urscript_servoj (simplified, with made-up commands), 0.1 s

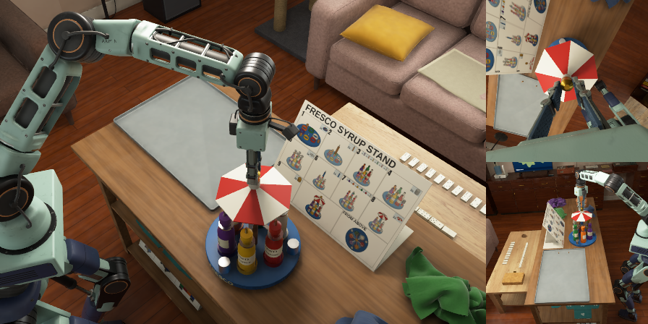R joints -34 45 -67 80 41 81 -7, 575 -47 336, 0 0 -100, -42 -91 0, 27. Torso joints 364. Base. Camera 376 -715 1184, 16 63 -76, 97 -26 -1
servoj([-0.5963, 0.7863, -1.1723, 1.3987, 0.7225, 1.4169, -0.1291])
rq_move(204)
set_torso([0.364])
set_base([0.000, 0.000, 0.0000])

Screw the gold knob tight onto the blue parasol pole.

servoj([-0.6245, 0.8383, -1.2545, 1.3946, 0.7827, 1.4547, 0.3172])
rq_move(253)
